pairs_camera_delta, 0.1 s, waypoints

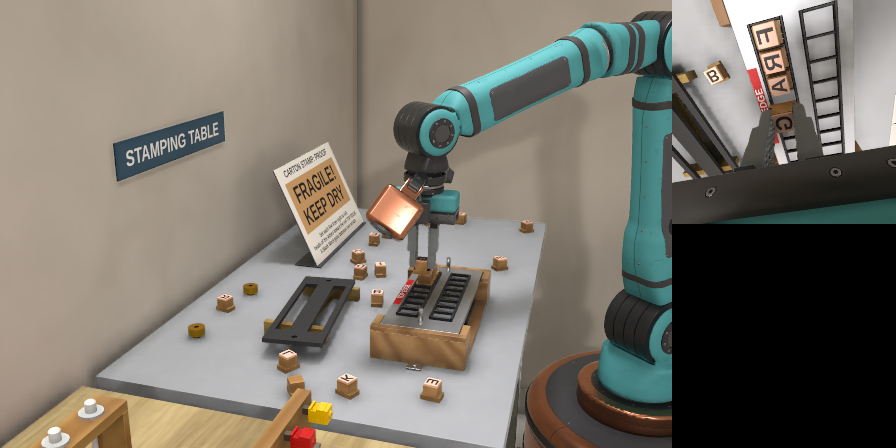R 148 62 1216, 1 96 29, 95 8 -30, 20. Camera 527, -1 -96 -29

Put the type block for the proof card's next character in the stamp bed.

position x=+0 y=+27 z=+9 rotation rx=+0.0 ry=+0.3 rz=+0.5 grip=-6
